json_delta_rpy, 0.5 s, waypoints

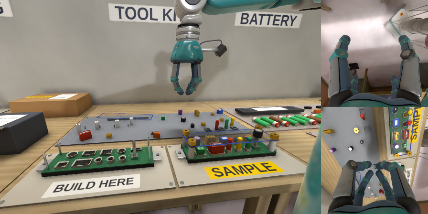R 356 -384 991, 1 0 -100, 8 100 0, 18, tips 0 -18 122, 13 0 121, 0 13 121, -13 0 121. L 311 398 1148, 0 0 -100, 0 -100 0, 126, tips 0 73 123, 73 0 123, 0 -73 123, -73 0 123. Base. Head -46 17. Camera 142 -67 1058, 67 -69 -29, -72 -70 0

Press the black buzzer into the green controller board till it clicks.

{"right": {"position": {"x": 1.3, "y": -65.4, "z": -65.2}, "rotation": {"roll": -0.3, "pitch": -0.3, "yaw": -0.6}, "grip": 0.20, "thumb": {"thumb_x": 0.0, "thumb_y": -1.1, "thumb_z": 1.4}, "index": {"index_x": 5.8, "index_y": 0.0, "index_z": 2.6}, "middle": {"middle_x": 0.0, "middle_y": 5.9, "middle_z": 2.7}, "ring": {"ring_x": -5.8, "ring_y": 0.0, "ring_z": 2.6}}, "left": {"position": {"x": 0.3, "y": 0.2, "z": -0.2}}}
